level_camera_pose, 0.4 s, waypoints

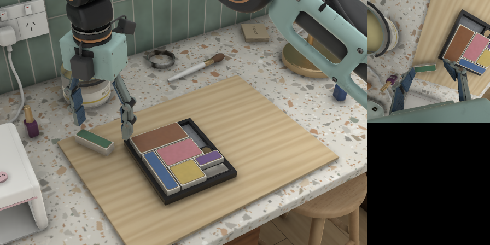R -138 620 735, 1 100 -1, 92 -1 -38, 89. Camera 682, 1 64 77, 100 -2 0
R465655434501600499592499462089

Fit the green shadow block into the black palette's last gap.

R461657434500600500586500449089
